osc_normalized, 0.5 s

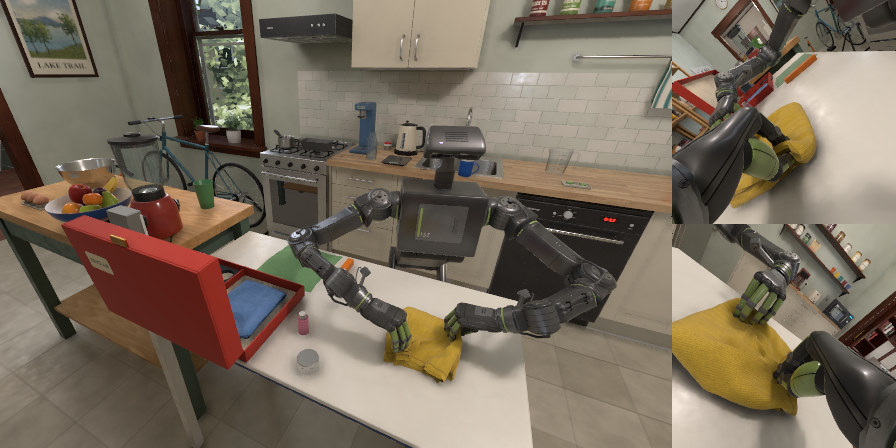R 498 -130 837, 15 39 -91, 30 86 42, 0, tips 13 46 123, 21 45 124, 2 52 128, -13 47 121, -28 49 109. L 428 16 828, -12 -35 -93, 30 88 -37, 2, tips 15 -35 124, 21 -52 126, 6 -52 126, -13 -45 120, -28 -49 109. Base. Camera 1088 -211 1469, -88 -14 -45, -17 99 1

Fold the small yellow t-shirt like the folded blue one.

[0.010, 0.029, 0.008, 0.000, 0.000, 0.000, 0.67, -0.039, -0.360, 0.165, 0.030, 0.276, 0.095, -0.012, 0.199, 0.048, -0.007, 0.152, 0.010, -0.005, 0.139, 0.004, 0.000, 0.000, 0.000, 0.000, 0.000, 0.000, 1.00, 0.000, 0.000, 0.000, 0.000, 0.000, 0.000, 0.000, 0.000, 0.000, 0.000, 0.000, 0.000, 0.000, 0.000, 0.000, 0.000, 0.000, 0.000]
